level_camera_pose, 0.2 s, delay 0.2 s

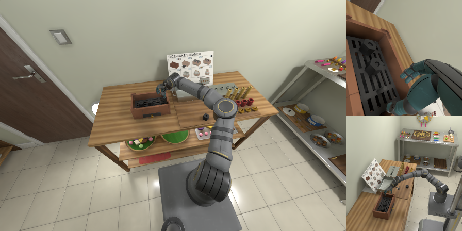R -83 555 627, -4 100 7, -67 -8 74, 52, tips 13 7 105, 20 71 106, 5 72 106. Base. Camera 711, 0 79 62, 100 0 0
R479639407496600507433492574052t500500500i500500500m500500500 B500500500

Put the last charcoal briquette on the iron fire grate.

R508645402496600507433492574053
